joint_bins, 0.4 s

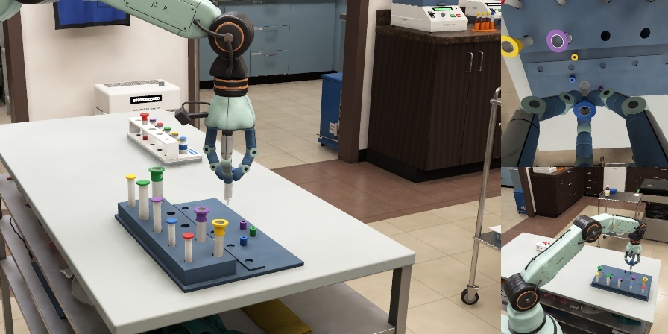R joints 33 52 55 4 69 -90, 546 -357 141, -1 1 -100, 55 83 0, 9, tips 0 -12 145, 11 7 145, -11 6 146. Torso joints 302. Base. Camera 1 -1417 540, 46 83 -31, 88 -48 2

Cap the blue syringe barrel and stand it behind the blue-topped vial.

131 154 93 127 136 128 0 128 128 128 128 128 128 128 128 128 128 128 128 128
